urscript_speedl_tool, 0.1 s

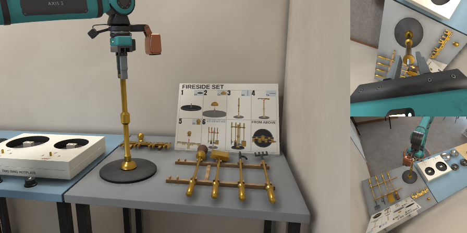R -174 86 977, 0 100 -1, -39 0 92, 36. Base. Camera 425, 0 23 97, 100 2 0

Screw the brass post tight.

speedl(in_tool([-0.008, -0.003, -0.001, 0.00, -0.04, -2.09]), a=5)
rq_move(173)
set_base([0.000, 0.000, 0.00])
